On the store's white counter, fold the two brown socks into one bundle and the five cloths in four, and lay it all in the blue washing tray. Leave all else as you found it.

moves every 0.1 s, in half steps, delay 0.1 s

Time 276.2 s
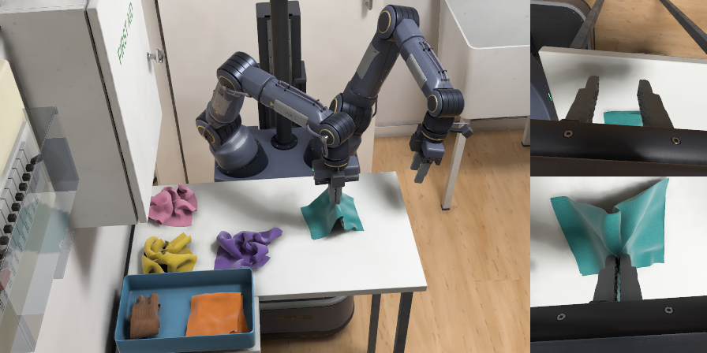C540 R533792570500600497599500513003e474725622 L588787585479598499502499400042e582716661

R478440491492466502500
R482448493492470502500
R484458493494476502500
R490476496498486502500
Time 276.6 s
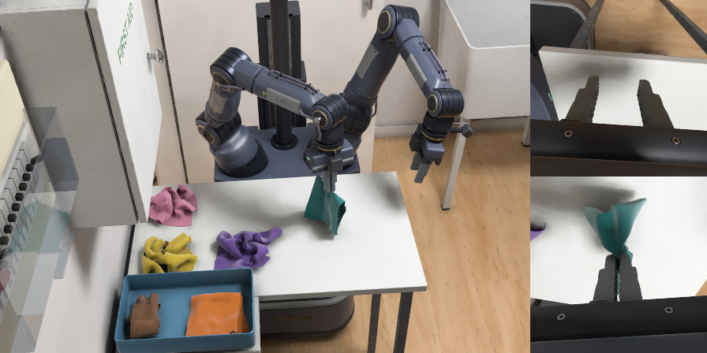C540 R530780568501600492593503536003e470723624 L588787585479598499502499400042e582716661

R494492500
hold
hold
hold
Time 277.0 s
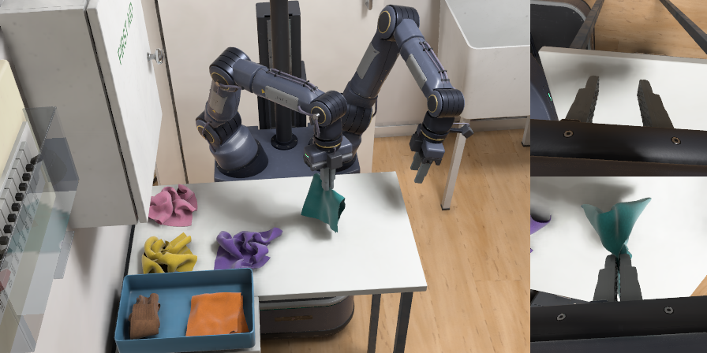C540 R529778567500600491592503539003e470723624 L589787585479598499502500400042e582716661

R498498502
hold
hold
hold
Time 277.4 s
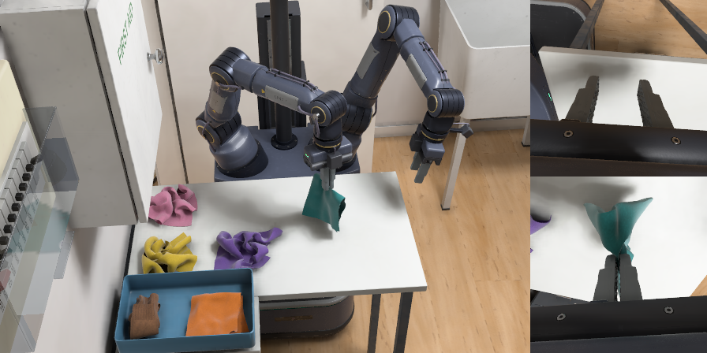C540 R529778567500600491592503539003e470723624 L588787585479598499502500400042e582716661

hold
hold
hold
R496498502
